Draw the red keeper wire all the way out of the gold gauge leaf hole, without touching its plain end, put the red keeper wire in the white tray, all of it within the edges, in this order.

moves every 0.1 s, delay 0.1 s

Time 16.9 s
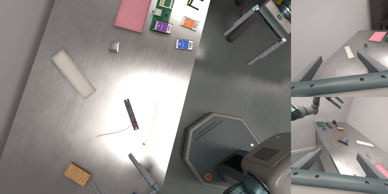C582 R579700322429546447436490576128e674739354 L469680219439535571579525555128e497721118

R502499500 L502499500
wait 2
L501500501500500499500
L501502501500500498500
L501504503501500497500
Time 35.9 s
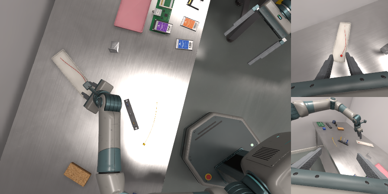C582 R579700322429546447436490576128e674739354 L430749293449580533554499584045e476684187

hold
hold
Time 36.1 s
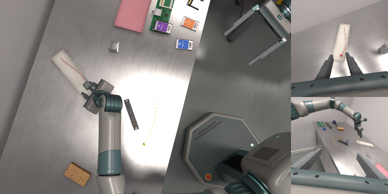C582 R579700322429546447436490576128e674739354 L431745293450580533554499584045e476682186

hold
hold
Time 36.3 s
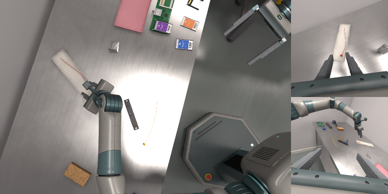C582 R579700322429546447436490576128e674739354 L431745293450580533554499584045e476682186

hold
hold
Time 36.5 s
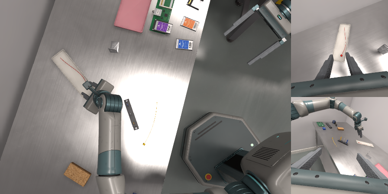C582 R579700322429546447436490576128e674739354 L431745293450580533554499584045e476682186

hold
hold
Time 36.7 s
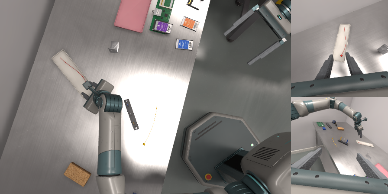C582 R579700322429546447436490576128e674739354 L431745293450580533554499584045e476682186

hold
hold
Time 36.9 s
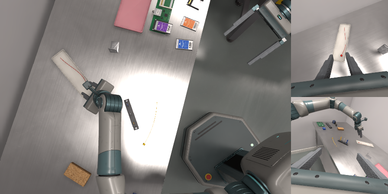C582 R579700322429546447436490576128e674739354 L431745293450580533554499584045e476682186

done
